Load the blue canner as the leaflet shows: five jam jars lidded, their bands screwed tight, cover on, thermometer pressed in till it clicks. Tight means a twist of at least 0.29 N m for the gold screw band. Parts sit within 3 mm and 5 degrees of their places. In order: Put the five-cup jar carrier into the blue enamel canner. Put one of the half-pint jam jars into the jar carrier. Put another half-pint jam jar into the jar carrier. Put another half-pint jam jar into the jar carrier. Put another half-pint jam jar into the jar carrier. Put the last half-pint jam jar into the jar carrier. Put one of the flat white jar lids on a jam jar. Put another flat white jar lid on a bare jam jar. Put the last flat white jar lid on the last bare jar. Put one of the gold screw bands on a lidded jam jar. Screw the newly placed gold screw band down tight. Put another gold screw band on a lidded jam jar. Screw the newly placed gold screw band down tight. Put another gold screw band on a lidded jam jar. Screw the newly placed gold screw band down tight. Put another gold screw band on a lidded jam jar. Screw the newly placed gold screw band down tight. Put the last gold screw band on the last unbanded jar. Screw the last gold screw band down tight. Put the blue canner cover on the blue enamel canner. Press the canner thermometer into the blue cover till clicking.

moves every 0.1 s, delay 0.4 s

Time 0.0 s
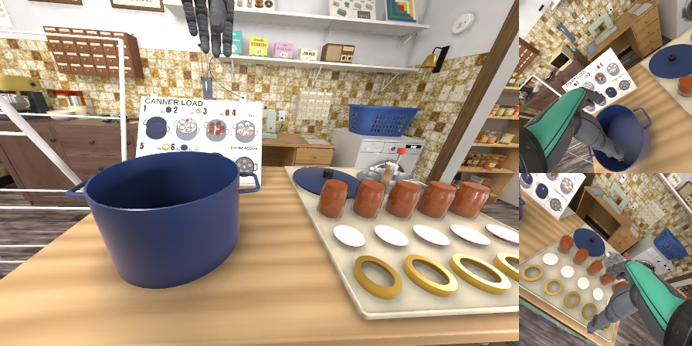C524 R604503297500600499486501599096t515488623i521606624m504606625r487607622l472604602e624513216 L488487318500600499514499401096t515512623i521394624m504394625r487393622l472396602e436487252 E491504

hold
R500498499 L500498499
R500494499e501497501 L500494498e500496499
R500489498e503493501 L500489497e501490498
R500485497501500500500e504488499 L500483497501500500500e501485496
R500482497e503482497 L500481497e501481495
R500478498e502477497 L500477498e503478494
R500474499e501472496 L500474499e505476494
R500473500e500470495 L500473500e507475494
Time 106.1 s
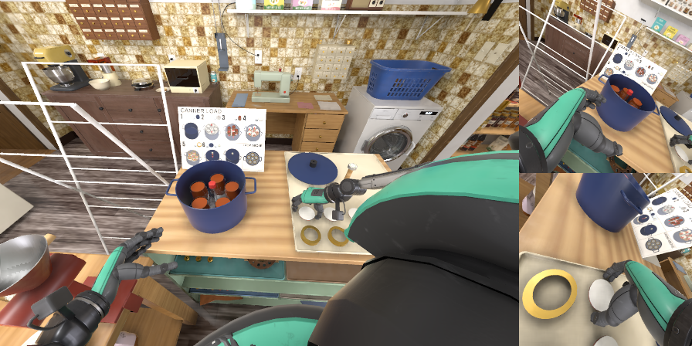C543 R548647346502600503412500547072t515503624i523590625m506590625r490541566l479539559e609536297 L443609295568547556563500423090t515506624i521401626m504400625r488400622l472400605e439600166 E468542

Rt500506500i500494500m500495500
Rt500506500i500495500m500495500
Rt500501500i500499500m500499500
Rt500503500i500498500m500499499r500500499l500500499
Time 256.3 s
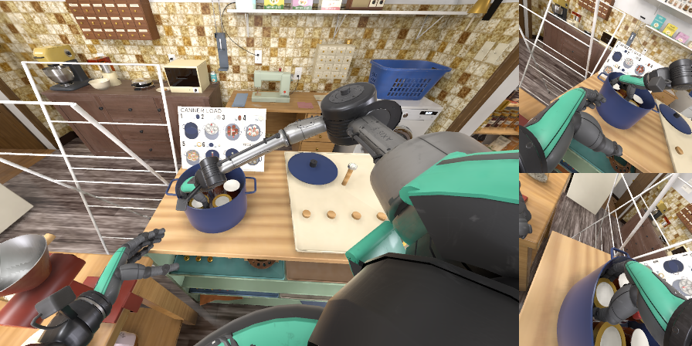C543 R449626340502600505412499547060t515511625i523586626m506588625r490543556l478542551e546540332 L444610295569547554562499422091t515506624i521400625m504400625r487400621l472400605e436599166 E468542

R500500499
hold
hold
R500499500
hold
R500498501
hold
R500499501
R500500500
R500500500
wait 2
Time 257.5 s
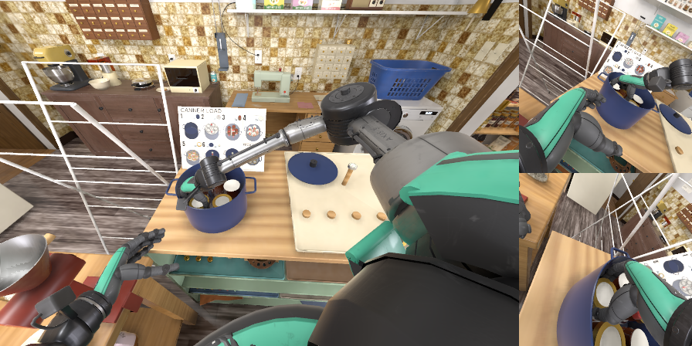C543 R449626341502600505412499547060t515511625i523586626m506588625r490543556l478542551e546540332 L444610295569547554562499422091t515506624i521400625m504400625r487400621l472400605e436599166 E468542

Rt501516498i499493500m500491499
Rt500501500i500500501m500499500
R500499500t500499500i500501500m500501500
Rt500499500i500502500m500502500
Rt500499500i500502500m500502500
Rt500498500i500503500m500503500
Rt500492500i500505500m500505500r500500503l501498502
Rt500494500i500503500m500503500r500499503l500499503
Rt500496500i500501500m500500499r500498507l501498506
R500497500t500500499i500498499m500497500r500499504
R500488500t500501500m500497500l500500503
R501477500r500500502l500500502
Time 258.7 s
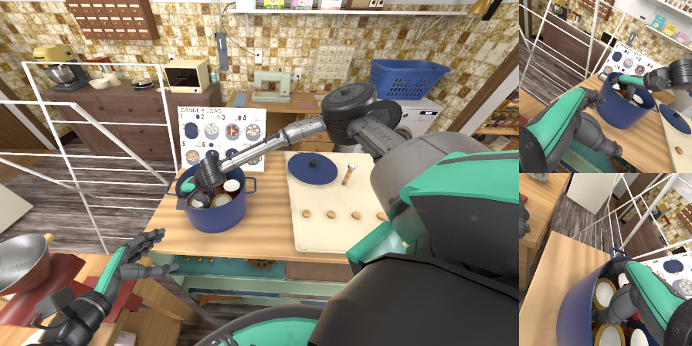C543 R449626341502600505412499547070t515506625i523591626m506592625r490543556l478542551e546540332 L444610295569547554562499422091t515506624i521400625m504400625r487400621l472400605e436599166 E468542

R503461501r500500502e510477500
R507450504500499500500t500498500i500503500m500502500e515470498 Le500500500
R524455515499496499500t500496500i500504500m500504500r500500502l501500501
R542467528499493499500
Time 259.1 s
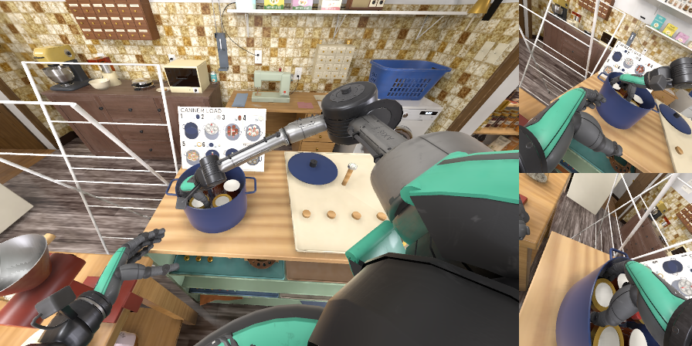C543 R449624341502600505412499547073t515503624i523590625m506592625r490541562l479540557e546539332 L444610295569547554562499422091t515506624i521400625m504400625r487400621l472400605e436599166 E468542

R556490537498491499500m500502500
R560501541498490500500r500499501l500499501
R562507542498490500500e546509485
R561508541499490500500e540510484
